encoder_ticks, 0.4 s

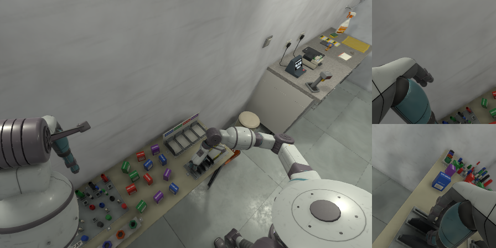R joints 65 49 -56 113 85 -68 -42, 565 -101 54, 1 1 -100, -3 100 1, 18, tips 21 39 153, 34 77 155, 9 77 155. L joints 118 52 -38 88 69 -115 23, 681 423 686, 0 0 -100, -100 0 0, 119, tips 21 14 152, 30 -130 154, 6 -130 154. Torso joints 492. Base. Camera 280 344 1197, 41 -42 -81, -63 -77 8
2782,2603,1415,3335,3021,1273,1572,18,21,39,153,34,77,155,9,77,155,3394,2637,1614,3051,2834,739,2314,119,21,14,152,30,-130,154,6,-130,154,492,0,0,2048

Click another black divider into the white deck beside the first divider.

2782,2603,1414,3335,3021,1273,1572,6,21,45,153,34,69,155,9,70,155,3394,2637,1614,3051,2834,739,2314,119,21,14,152,30,-130,154,6,-130,154,492,0,0,2048
